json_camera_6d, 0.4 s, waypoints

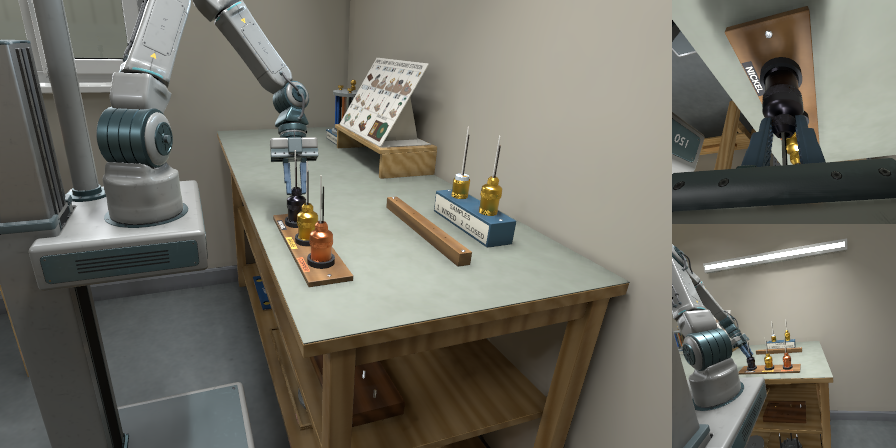R -94 -83 1045, 7 99 -11, 98 -5 17, 24. Base. Camera 432, 2 -92 -39
{"arm": {"position": [-0.094, -0.083, 1.045], "rotation": [-0.167, 0.118, 0.979, 0.984, -0.049, 0.173], "gripper": 0.024}, "base": [0.000, 0.000, 0.000]}

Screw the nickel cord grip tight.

{"arm": {"position": [-0.094, -0.076, 1.047], "rotation": [0.615, 0.236, 0.752, 0.690, 0.302, -0.658], "gripper": 0.013}, "base": [-0.001, 0.000, 0.000]}
